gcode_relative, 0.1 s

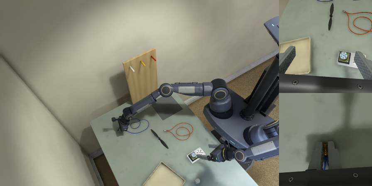R 690 -551 16, 45 -16 -88, -34 -94 0, 8. L 405 11 257, 30 -70 -65, -93 -6 -36, 110. Base. Camera 871 204 1425, -29 -53 -79, -79 60 -11

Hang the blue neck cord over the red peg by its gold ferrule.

T1 G91 G1 X0.0 Y0.0 Z0.0 A0.0 B0.0 C0.0 S0.0
